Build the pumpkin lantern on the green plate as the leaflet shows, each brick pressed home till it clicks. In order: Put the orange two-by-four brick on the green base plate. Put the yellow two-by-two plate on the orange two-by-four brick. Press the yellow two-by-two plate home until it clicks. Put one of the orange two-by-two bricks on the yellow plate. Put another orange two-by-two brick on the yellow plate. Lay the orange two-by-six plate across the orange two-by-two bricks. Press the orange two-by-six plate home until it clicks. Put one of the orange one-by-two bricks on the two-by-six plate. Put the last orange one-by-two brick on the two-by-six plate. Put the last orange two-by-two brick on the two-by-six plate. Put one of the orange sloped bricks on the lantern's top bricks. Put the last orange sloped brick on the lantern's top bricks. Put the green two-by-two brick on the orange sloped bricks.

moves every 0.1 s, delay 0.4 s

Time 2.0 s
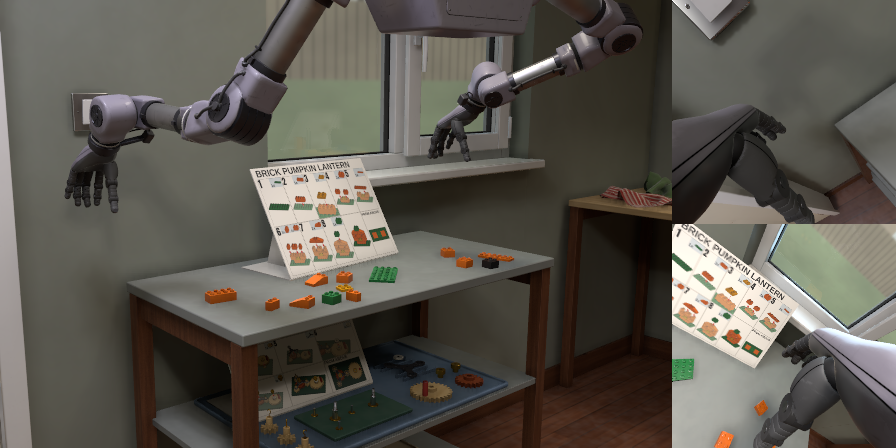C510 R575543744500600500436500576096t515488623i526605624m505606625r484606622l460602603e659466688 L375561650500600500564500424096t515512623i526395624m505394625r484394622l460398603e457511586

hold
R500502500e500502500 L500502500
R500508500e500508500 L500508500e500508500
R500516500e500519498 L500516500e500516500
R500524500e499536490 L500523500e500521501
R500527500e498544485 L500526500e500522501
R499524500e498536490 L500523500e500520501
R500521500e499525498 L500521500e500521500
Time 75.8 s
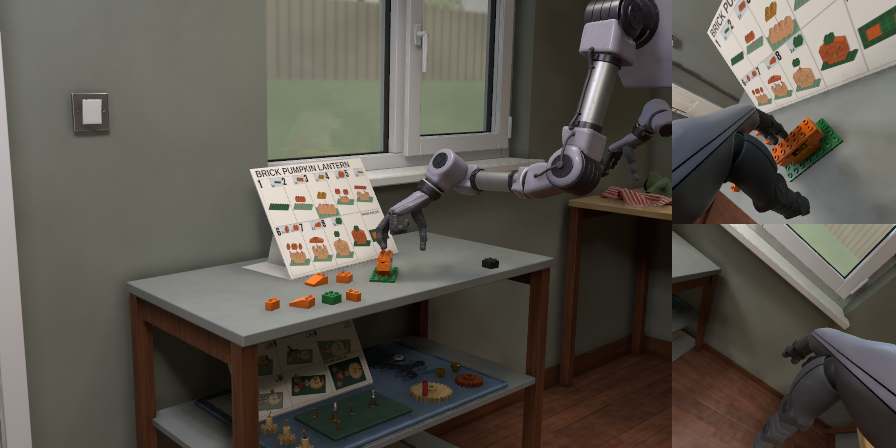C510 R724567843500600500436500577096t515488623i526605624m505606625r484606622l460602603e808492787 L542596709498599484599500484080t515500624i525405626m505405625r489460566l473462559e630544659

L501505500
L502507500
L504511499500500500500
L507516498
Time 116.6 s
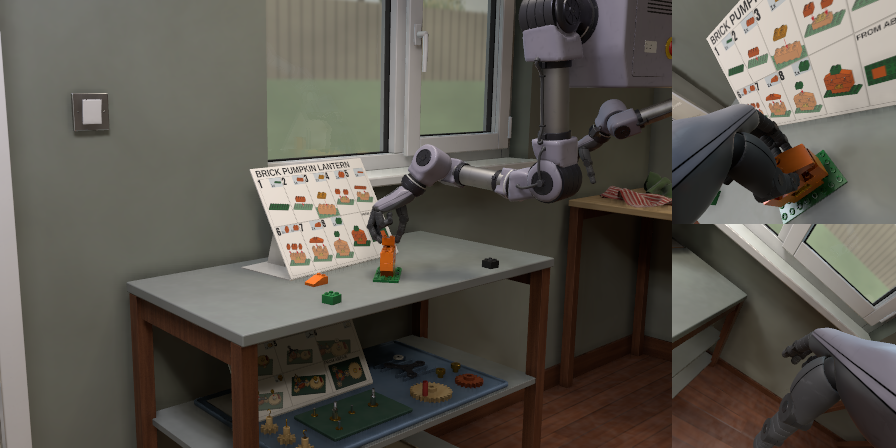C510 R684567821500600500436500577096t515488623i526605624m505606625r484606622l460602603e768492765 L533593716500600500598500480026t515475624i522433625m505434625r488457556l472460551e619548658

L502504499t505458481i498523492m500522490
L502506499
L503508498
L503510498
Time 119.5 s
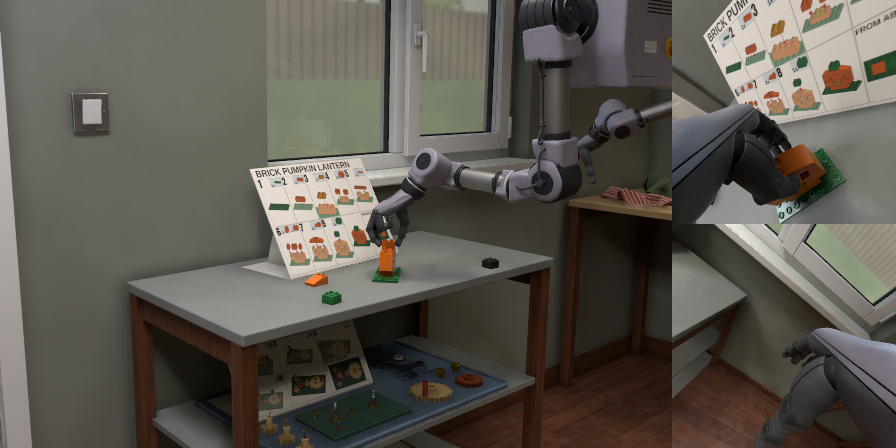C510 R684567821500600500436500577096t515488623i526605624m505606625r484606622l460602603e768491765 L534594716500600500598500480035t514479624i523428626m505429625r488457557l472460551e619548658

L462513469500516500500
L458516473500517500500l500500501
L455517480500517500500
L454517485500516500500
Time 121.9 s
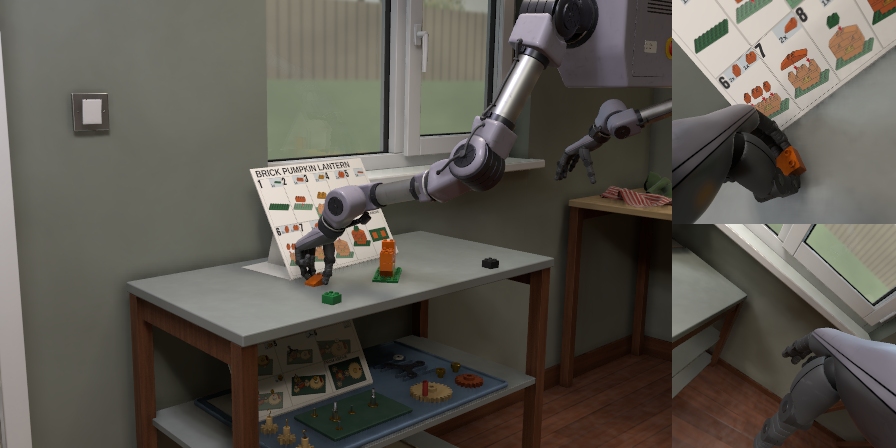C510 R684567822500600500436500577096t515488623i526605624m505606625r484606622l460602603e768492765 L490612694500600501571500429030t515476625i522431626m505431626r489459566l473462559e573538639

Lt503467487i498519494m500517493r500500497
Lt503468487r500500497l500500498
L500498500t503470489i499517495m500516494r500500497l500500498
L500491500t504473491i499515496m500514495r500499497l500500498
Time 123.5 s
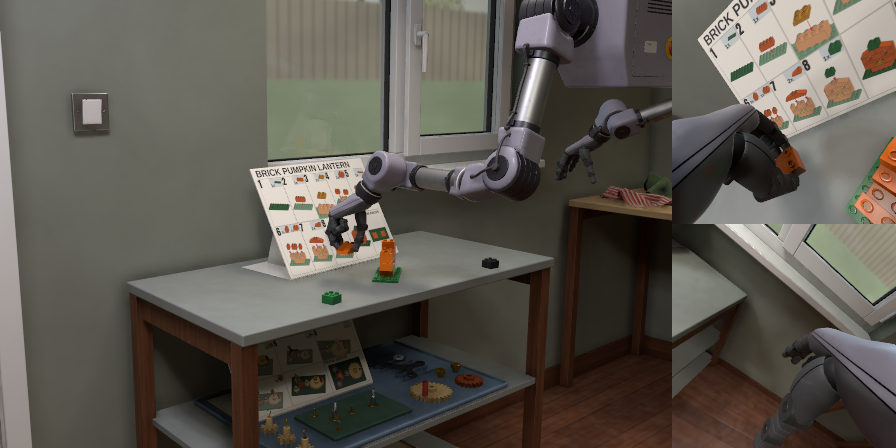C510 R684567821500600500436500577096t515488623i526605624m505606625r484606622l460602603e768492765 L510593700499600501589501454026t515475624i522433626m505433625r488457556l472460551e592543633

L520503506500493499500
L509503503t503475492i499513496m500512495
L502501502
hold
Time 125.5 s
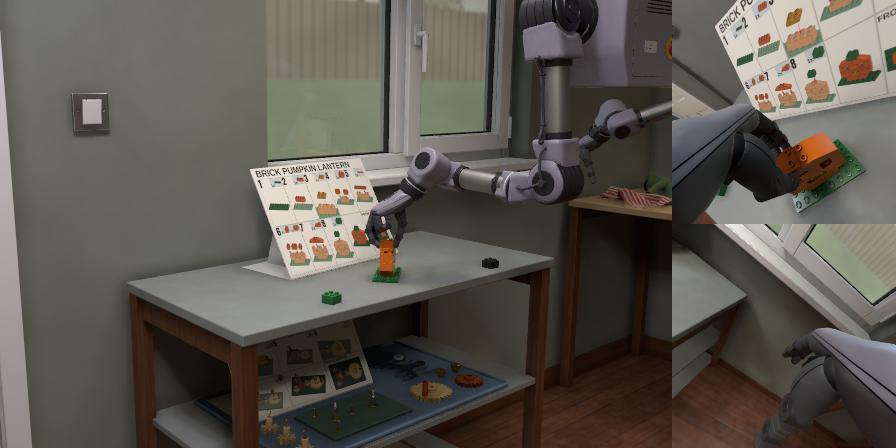C510 R684567821500600500436500577096t515488623i526605624m505606625r484606622l460602603e768492765 L532594708500600500598500482026t515474624i522434625m505434625r488457556l472460551e618548649

L503508498
L504510497
L504511497
L505513496
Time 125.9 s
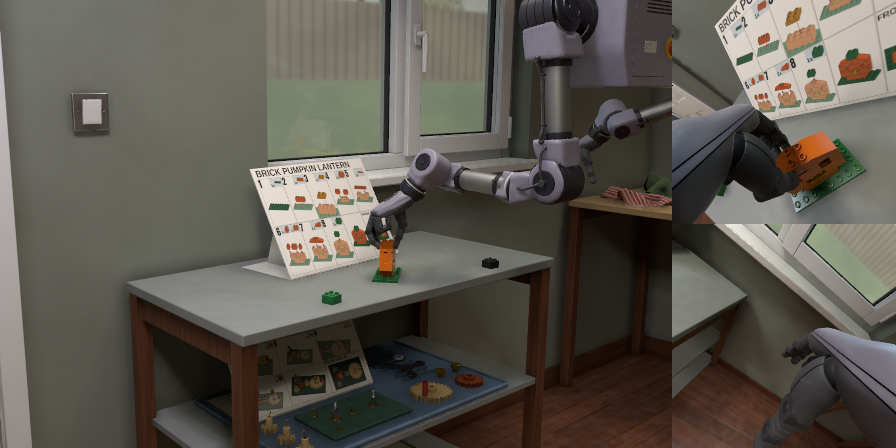C510 R684567822500600500436500577096t515488623i526605624m505606625r484606622l460602603e768492765 L532594708499600501598501482025t515474624i522434625m505434625r488457556l472460551e618548649

L506513496499500499500
hold
L505513497
L504513497
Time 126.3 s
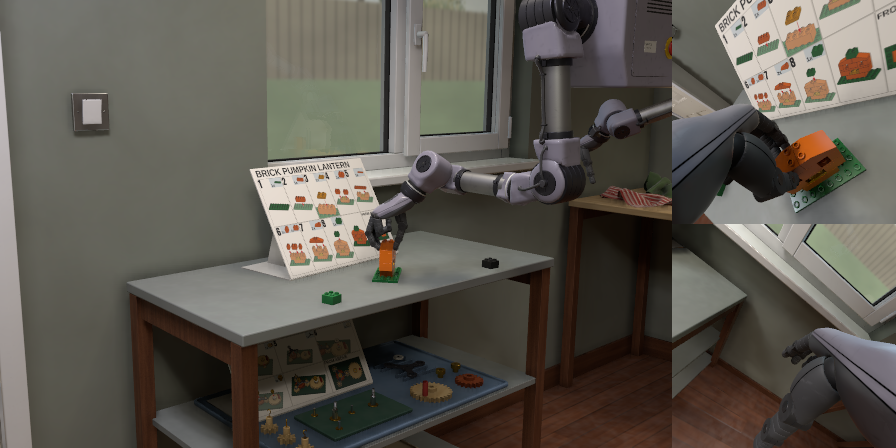C510 R683567822500600500436500577096t515488623i526605624m505606625r484606622l460602603e768492765 L532595708499600501598502482025t515474624i522434625m505434625r488457556l472460551e619548649

hold
hold
L505513496
hold
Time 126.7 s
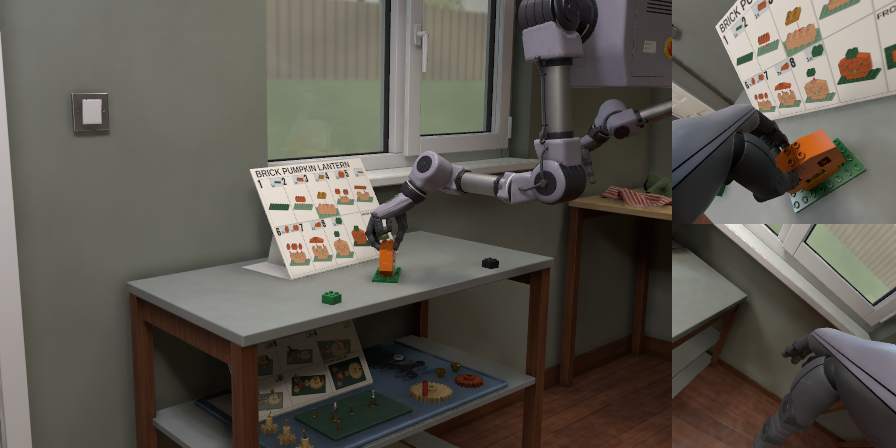C510 R683567822500600500436500577096t515488623i526605624m505606625r484606622l460602603e768492765 L532595708498600501598502482025t515473624i522434625m505434625r488457556l472460551e619548649

hold
L503509498
L502505499t504467487i499518494m500516493
L501503499t501488497i500506498m500506498
L500501500t500501500i500499500m500501500
Lm500499500
hold
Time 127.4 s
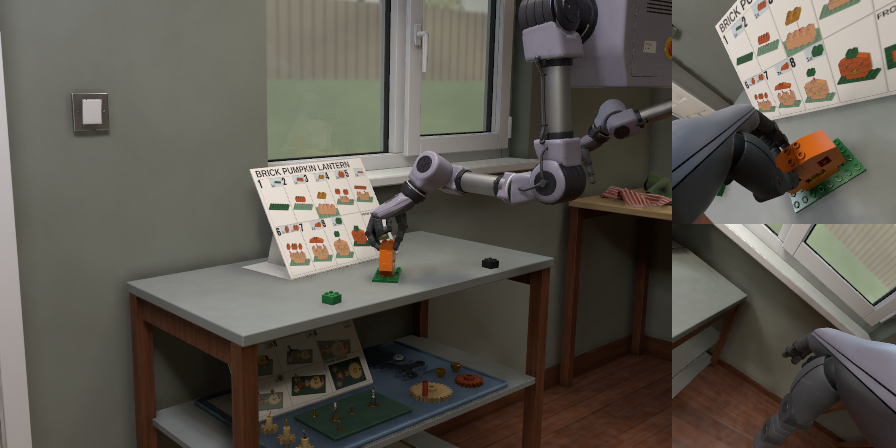C510 R683567822500600500436500577096t515488623i526605624m505606625r484606622l460602603e768492765 L532595708498600501598502482025t515473624i522434625m505434625r488457556l472460551e619548649

Lt500500499i500499500m500499500
L500499499t500502500i500497500m500497500
L500491500t500506500i501494500m500493500r500501503l500501502
L499482498t500503500i500497500m500496500r500502505l500501504
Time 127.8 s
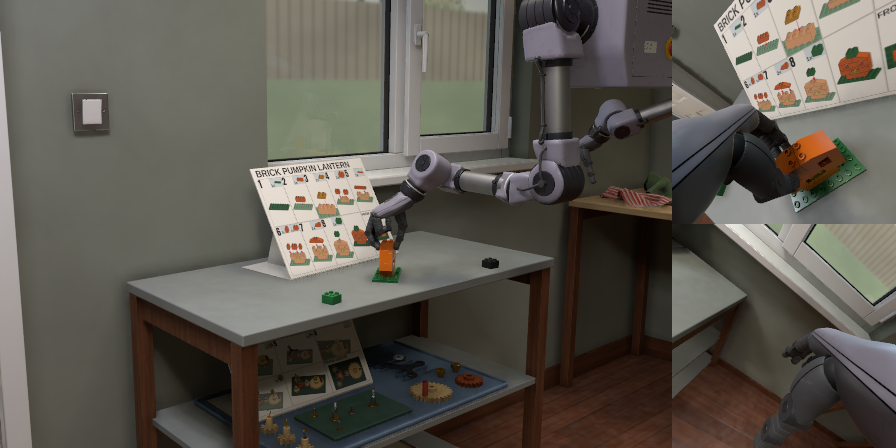C510 R683567821500600500436500577096t515488623i526605624m505606625r484606622l460602603e768492766 L532595708499600500598501482029t515476624i522432626m505432625r488457556l472460551e618548649

L496480486500502500500t500504500i500496500m500495500r500501505l500501504
L492484471500505500500r500501505l500501505
L486494459500507500500m500499500r500501505l500501504
L480504456500508500500l500501503
L476509455500508500500l500501502
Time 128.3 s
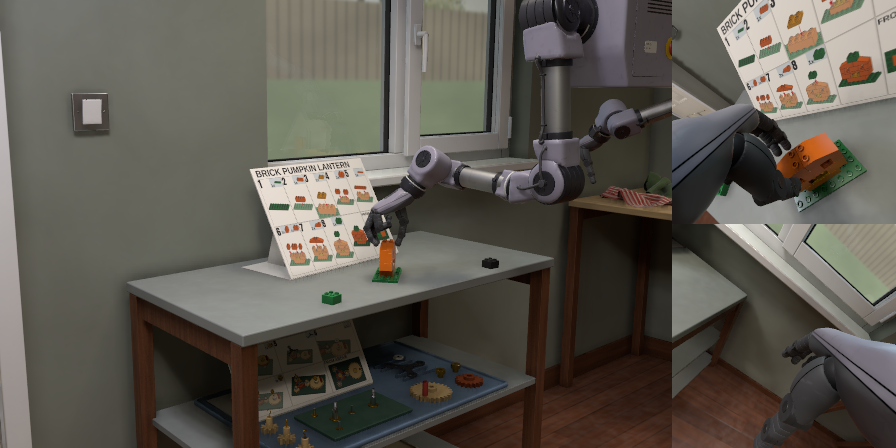C510 R684567822500600500436500577096t515488623i526605624m505606625r484606622l460602603e768491765 L532591708500600500598501482039t515480624i523427626m505426625r488458559l472461553e618548649

L473510456500509500500r500500501
L471512457500509500500
L469513458500509500500
L468514460500509500500
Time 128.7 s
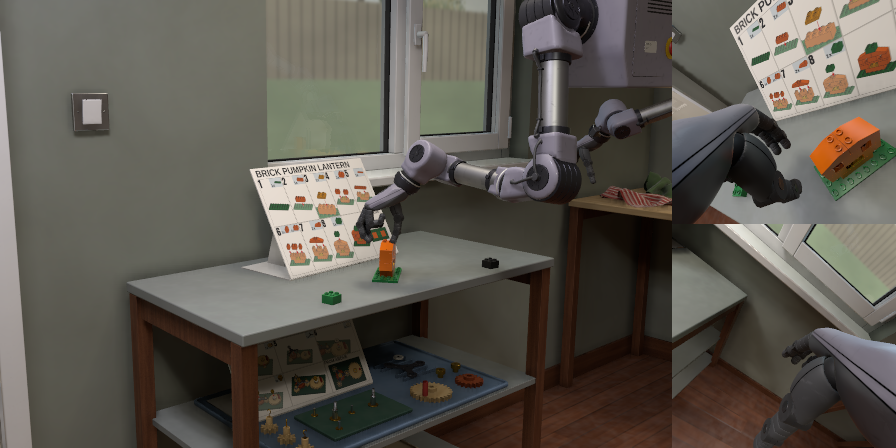C510 R684567821500600500436500577096t515488623i526605624m505606625r484606622l460602603e768491766 L526588692499600500596501473043t515482624i523425626m505424625r489460565l473462558e608544627

L467515461500508500500
L470515464500507500500
L474515469500507501500
L480515476500505501500
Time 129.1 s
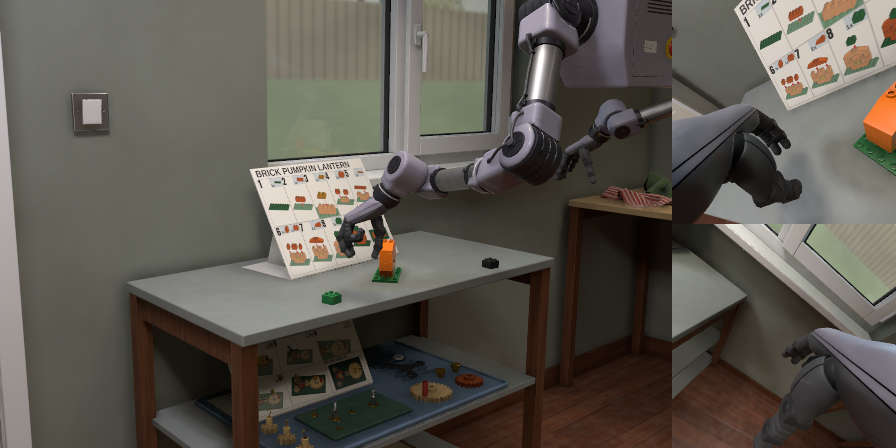C510 R683567821500600500436500577096t515488623i526605624m505606625r484606622l460602603e768491766 L514593674500600500592500460043t515482624i523425626m505424625r489460566l473463559e590528603

L488513485500503500500
L495507493
L498502498
hold
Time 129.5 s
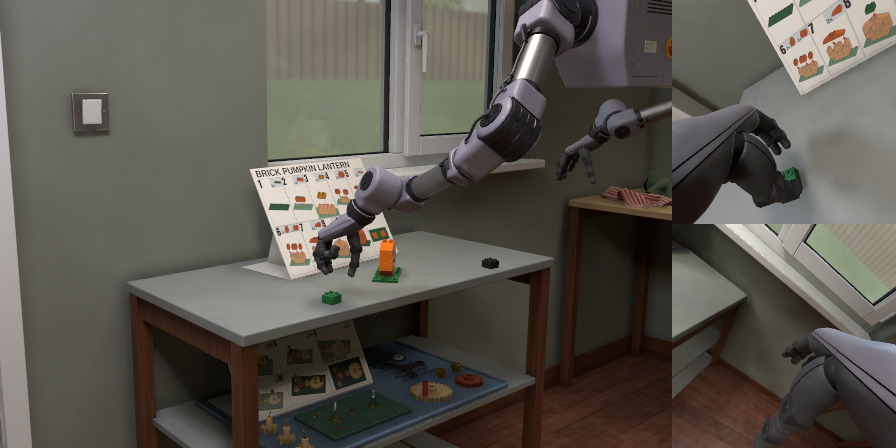C510 R683567821500600500436500577096t515488623i526605624m505606625r484606622l460602603e768491765 L501600658500600500586500449043t515482624i523424626m505424625r489460566l473463559e579518597

hold
L501504500500504500500
L501507500500507500500
L501511500500507500500
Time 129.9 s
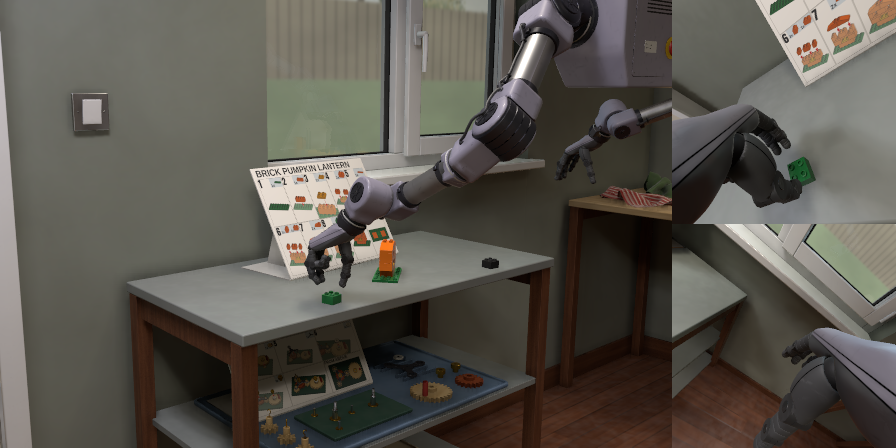C510 R684567821500600500436500577096t515488623i526605624m505606625r484606622l460602603e768491765 L498603654500600500585500447043t515482624i523424626m505424625r489460566l473463559e577518598

L501514500500506500500t500499500i500503500m500502500
L501516500t500495500i499506500m500505500
L500515499t500492500i499506500m500508500
L500509500t500490500i499506500m500505500
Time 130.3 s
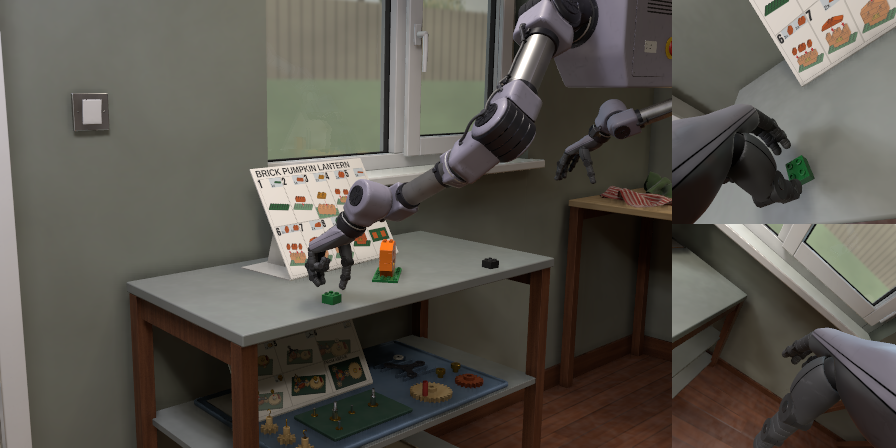C510 R684567821500600500436500577096t515488623i526605624m505606625r484606622l460602603e768492765 L498605654500600500582500443043t515482624i523424626m505424625r489460566l473463559e577518599

Lt500496500i499506500m500505500
Lt501495499i500505499m500504499
Lt503479493i499512496m500511495r500500498l500499498
Lt504464485i499518493m500517492r500500497l500500497
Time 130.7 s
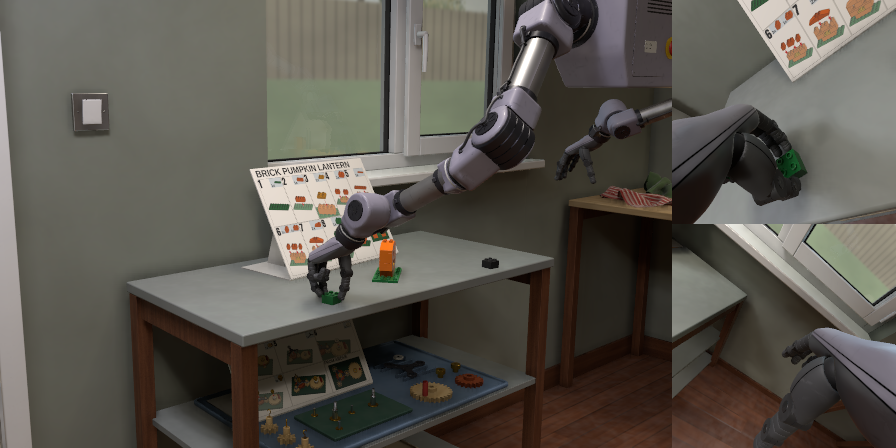C510 R684567822500600500436500577096t515488623i526605624m505606625r484606622l460602603e768492765 L498611654500600500579500438033t515478624i523430626m505429625r489460566l473463559e578523603

Lt504464485i499518494r500500497
Lt504463484i498520493m500518492r500500497l500500498
Lt505464485m500518493r500500497l500500498
L500498500t505467487i499518494m500516494r500500497l500500498
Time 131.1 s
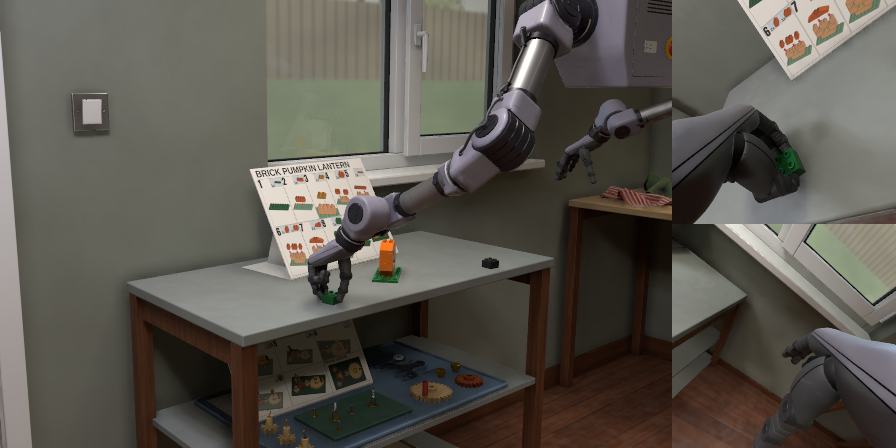C510 R684567821500600500436500577096t515488623i526605624m505606625r484606622l460602603e768492765 L498612654500600500579500438026t515475624i522433625m505433625r489460565l473462558e578523604

L499491499t504470489i499516495m500515494r500500497l500500498
L500481500t504474491i499514496m500513495r500499497l500499498
L502469504500498500500t503476492i499513496m500512495l500499498
L505462509500496500500t503478493i499512496m500511496r500499498l500499498
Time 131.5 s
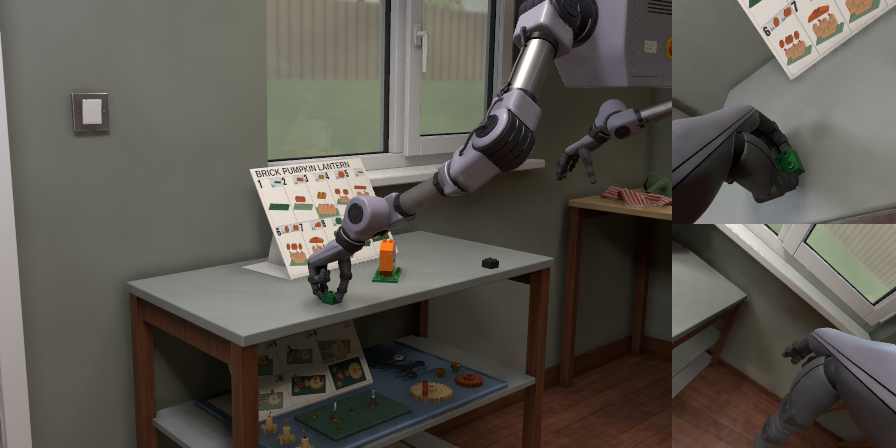C510 R684567821500600500436500577096t515488623i526605624m505606625r484606622l460602603e768492765 L498612654500600500579500438025t514474624i522433625m505433625r489460561l473462555e578523604

L512463520501493500500t503480494i499512497r500499498
L519468531501491500500m500510496l500499499
L523475539500491500500t503478493m500511496r500499499
L525481542500490500500t503475492i499514496m500512496l500499499
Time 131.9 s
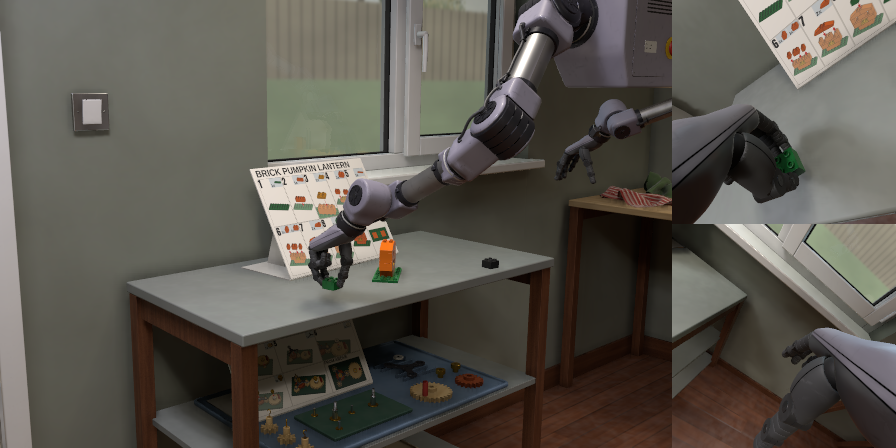C510 R684567821500600500436500577096t515488623i526605624m505606625r484606622l460602603e768491765 L499602655500600500580500440026t514474624i522433625m505433625r488459557l473462553e576517598

L525486543500490500500t503474491m500513495
L526490543500490500500t503473491i499515495
L526492545500490499500
L527494546500490499500
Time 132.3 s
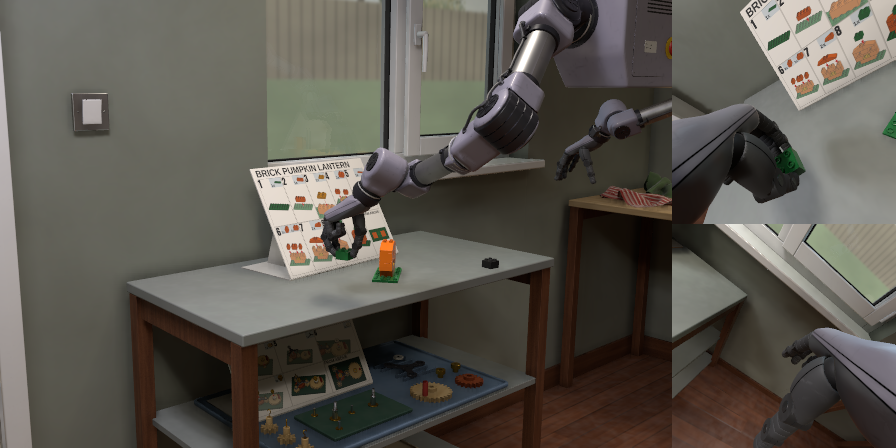C510 R684567821500600500436500577096t515488623i526605624m505606625r484606622l460602603e768492765 L507589668499600500587501451026t515474624i522433626m505433625r488458556l472461551e577514595

L526496546500490500500
L527498545500490500500
L525500542500492500500
L522501538500493500500
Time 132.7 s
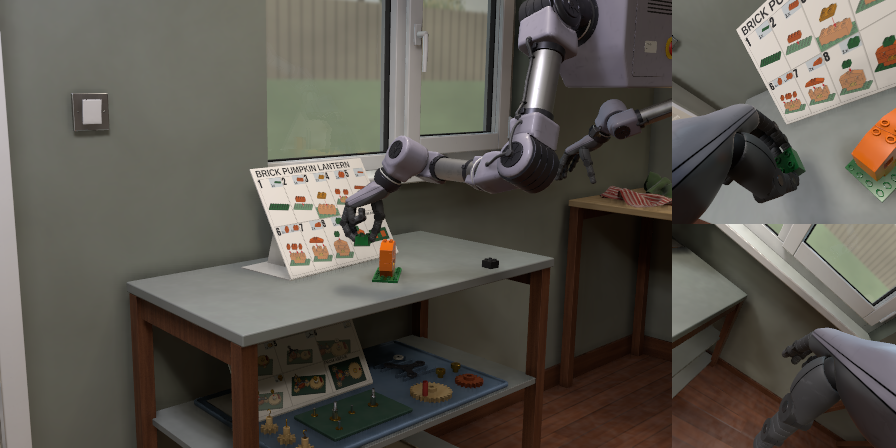C510 R684567821500600500436500577096t515488623i526605624m505606625r484606622l460602603e768492765 L518584687500600500594500465026t515474624i522433625m505433625r488457556l472460551e593535613

L516504527500494500500
L511506517500496500500
L505505508t503474491i499514496
hold
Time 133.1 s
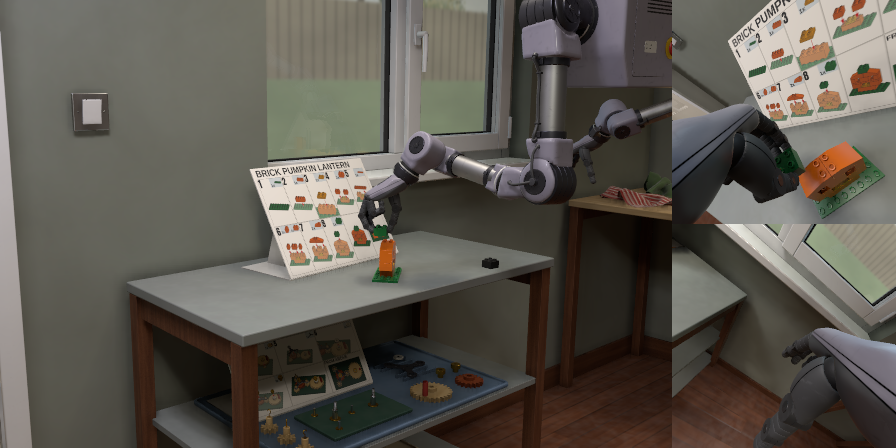C510 R684567822500600500436500577096t515488623i526605624m505606625r484606622l460602603e768492765 L529584706499600501598501478026t515474624i522433625m505433625r488457556l472460551e612547643

hold
hold
hold
L500503499500501500500
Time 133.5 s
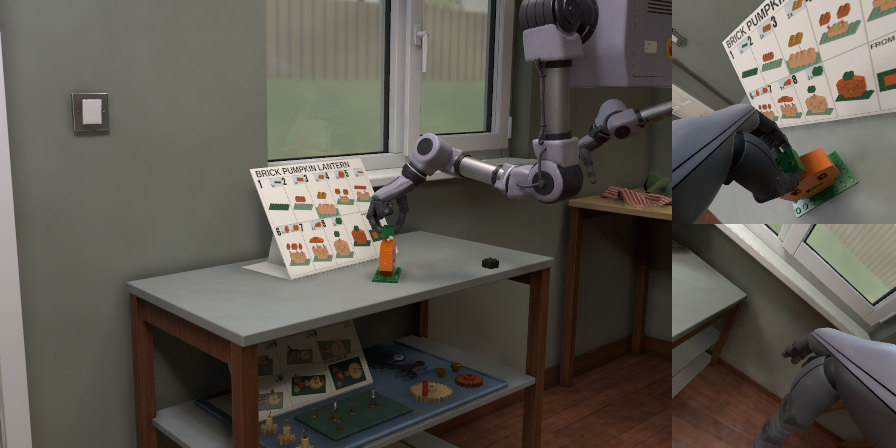C510 R684567822500600500436500577096t515488623i526605624m505606625r484606622l460602603e768492765 L533585713499600500599501483026t515474624i522433625m505433625r488457556l472460551e619548656

L500506499500502500500
L500506499500502500500
L500505500
L500504500
L500504500t503470489i499516495m500515494
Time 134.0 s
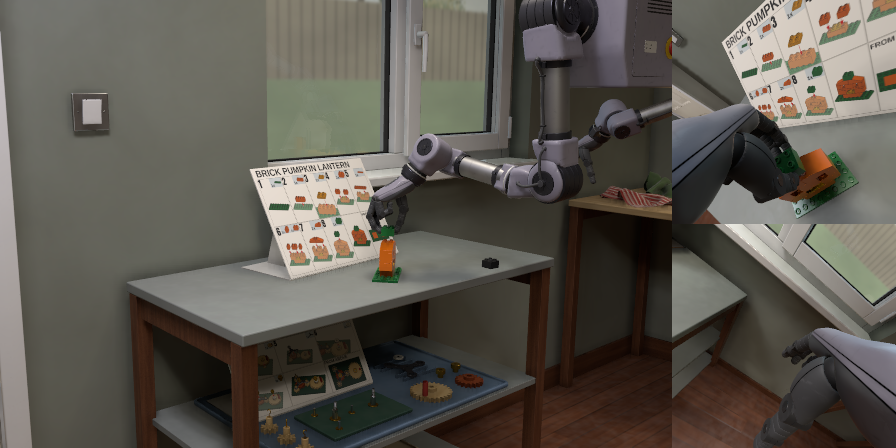C510 R684567822500600500436500577096t515488623i526605624m505606625r484606622l460602603e768492765 L533586712499600501598501482026t515474624i522433625m505433625r488457556l472460551e619548655

L500503499t504461483i498521493m500519492
L501503499t505460482i498522492m500520491
L501505499t505459481i498523492m500521491
L502506499
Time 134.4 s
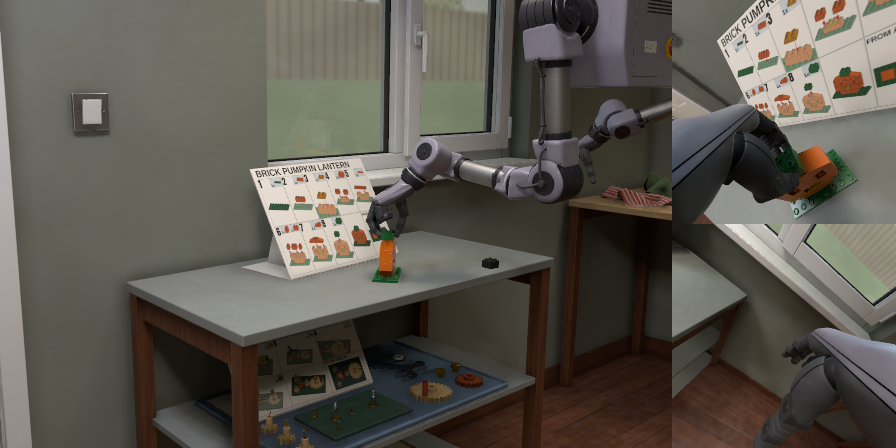C510 R684567821500600500436500577096t515488623i526605624m505606625r484606622l460602603e768492765 L533588712499600501598501481026t515474624i522433625m505433625r488457556l472460551e619548654

L503508498
L503510498
L504511497499500499500
L505512496
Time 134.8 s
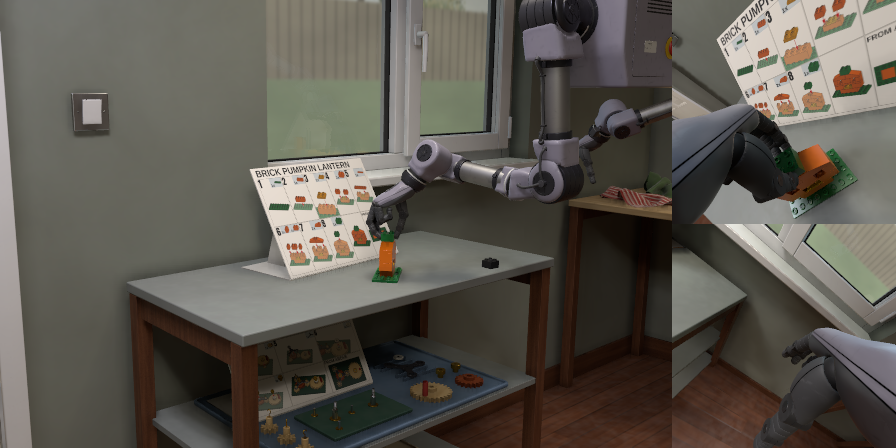C510 R683567822500600500436500577096t515488623i526605624m505606625r484606622l460602603e768492765 L533589712499600501598501481025t514474624i522434625m505434625r488457556l472460551e619548654

L505512496
L506512496
L504512497
L503512498
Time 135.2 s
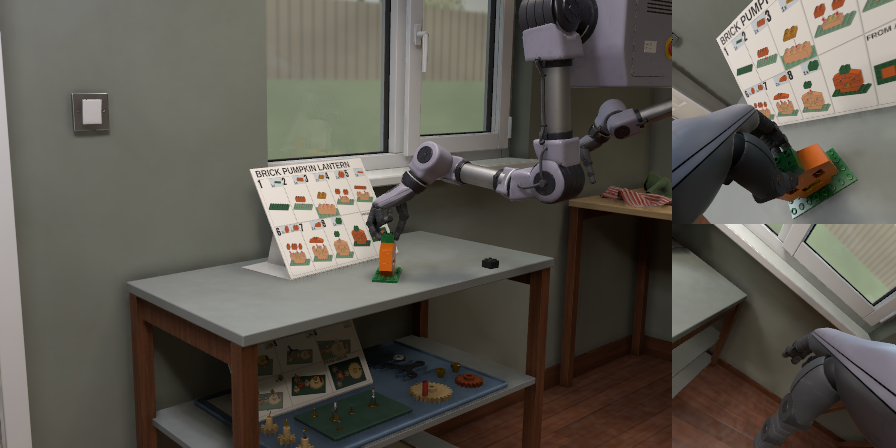C510 R683567822500600500436500577096t515488623i526605624m505606625r484606622l460602603e768492765 L533590712498600501598502481025t514473624i522433625m505433625r488457556l472460551e620548654

L504512497
hold
L505512496
hold
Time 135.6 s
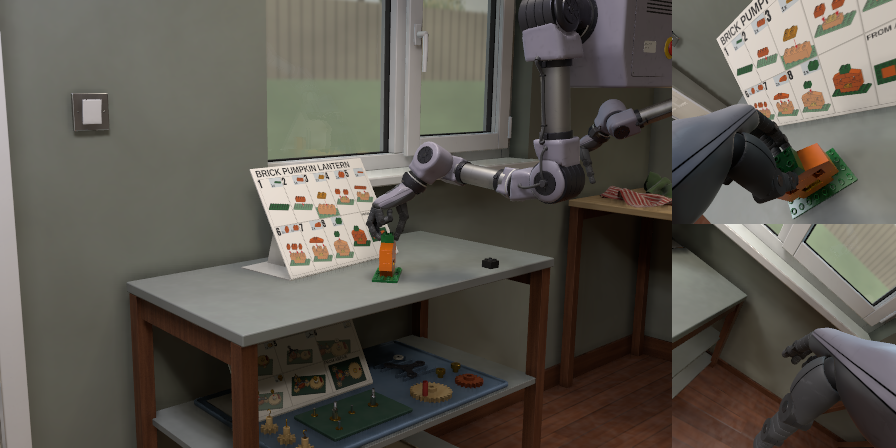C510 R683567822500600500436500577096t515488623i526605624m505606625r484606622l460602603e768492765 L533590712498600501598502481025t514473624i522433625m505433625r488457556l472460551e620548654

hold
L503508498
L502505499t504468488i499518494m500516493
L501503499t501489497i499506498m500506498
L500501500t500501500i500499500m500500501
Lm500499500
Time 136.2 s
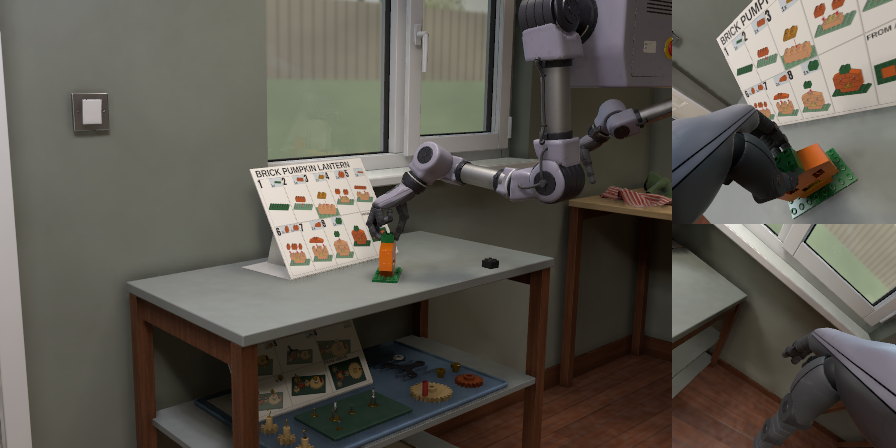C510 R683567822500600500436500577096t515488623i526605624m505606625r484606622l460602603e768492765 L533590712498600501598502481025t514473624i522433625m505433625r488457556l472460551e620548654

Li500499500
Lt500500499
L500499500t500502500i500497500m500498500
L500492500t500506500i501494500m500493500r500501503l500501502
